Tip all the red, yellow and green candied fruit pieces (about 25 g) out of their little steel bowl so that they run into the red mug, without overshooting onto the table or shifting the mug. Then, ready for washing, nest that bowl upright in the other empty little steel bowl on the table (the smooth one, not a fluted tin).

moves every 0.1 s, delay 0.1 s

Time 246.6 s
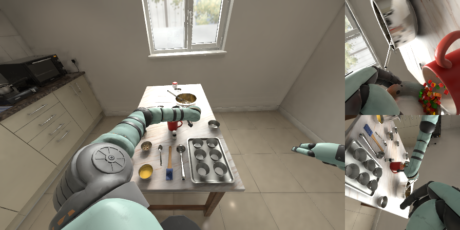C538 R588571297537579549420500560031t513510604i513569605m505537562e619561201 L492619412411540521477501403076t514507604i517418605m503421606e462575349 E546536

L504501497503500512500
L504501497503500511500
L503500497503500509500
L502500497502500507500
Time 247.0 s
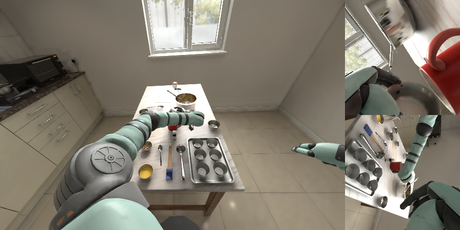C538 R588571297537579549420500560031t513510604i513569605m505537562e619561201 L494619411405521522477502403076t513507604i518418605m503421606e470580347 E546536

hold
hold
L499498499
hold
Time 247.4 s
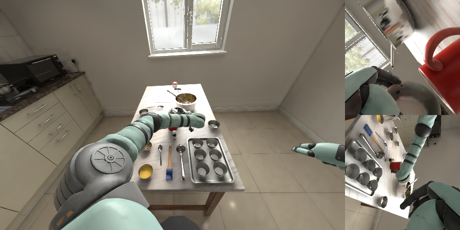C538 R588571297537579549420500560031t513510604i513569605m505537562e619561201 L494620411404519523477502403076t513507604i518418605m503421606e471580346 E546536

hold
hold
L498497499499500497500
L496496500498499493500
L494495500497497488500t499481503
